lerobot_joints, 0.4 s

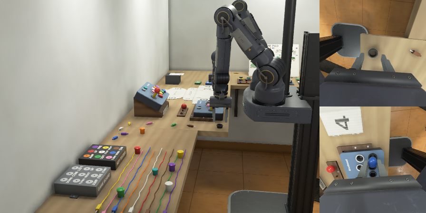R joints 10 28 8 132 -53 30 -45, 326 -217 99, 0 0 -100, -100 0 0, 26. L joints -25 46 -15 135 -60 10 -15, 297 129 45, 0 0 -100, 100 0 0, 51. Torso joints 570. Base. Camera 246 1953 640, 19 -94 -28, -98 -20 -2
{"right_j1.pos": 9.9, "right_j2.pos": 27.6, "right_j3.pos": 7.8, "right_j4.pos": 132.1, "right_j5.pos": -52.6, "right_j6.pos": 30.2, "right_j7.pos": -44.6, "right_grip.pos": 24, "left_j1.pos": -25.5, "left_j2.pos": 46.5, "left_j3.pos": -14.5, "left_j4.pos": 134.6, "left_j5.pos": -60.3, "left_j6.pos": 10.3, "left_j7.pos": -14.6, "left_grip.pos": 46, "t1.pos": 569.6, "forward.pos": 0.0, "left.pos": 0.0, "turn_left.pos": 0.0}

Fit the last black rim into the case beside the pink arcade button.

{"right_j1.pos": 8.6, "right_j2.pos": 30.7, "right_j3.pos": 5.0, "right_j4.pos": 132.1, "right_j5.pos": -56.9, "right_j6.pos": 27.1, "right_j7.pos": -40.9, "right_grip.pos": 0, "left_j1.pos": -31.8, "left_j2.pos": 53.4, "left_j3.pos": -22.8, "left_j4.pos": 133.9, "left_j5.pos": -62.8, "left_j6.pos": 1.4, "left_j7.pos": -10.3, "left_grip.pos": 10, "t1.pos": 569.6, "forward.pos": -0.1, "left.pos": 0.0, "turn_left.pos": 0.0}
